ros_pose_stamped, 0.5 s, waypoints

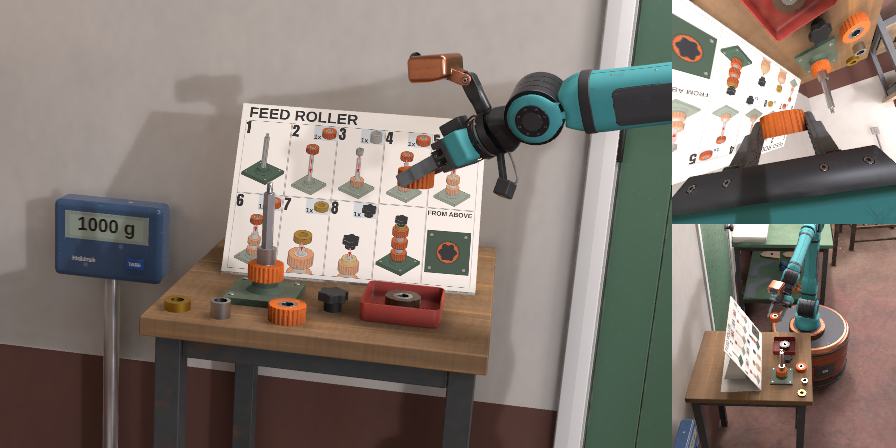R 719 64 207, 83 -1 -56, 1 100 0, 55. Base. Camera -6 1515 528, 50 -83 -24, -85 -52 6
pose: {position: {x: 0.7194, y: 0.0636, z: 0.2070}, orientation: {x: 0.004, y: 0.884, z: -0.004, w: 0.467}}
gripper: {position: 0.0545}
base: {forward: 0.0000, left: 0.0000, turn_left: 0.000}

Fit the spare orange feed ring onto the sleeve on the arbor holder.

pose: {position: {x: 0.9016, y: 0.1834, z: 0.2160}, orientation: {x: 0.044, y: 0.882, z: -0.023, w: 0.469}}
gripper: {position: 0.0447}
base: {forward: 0.0000, left: -0.0001, turn_left: 0.000}
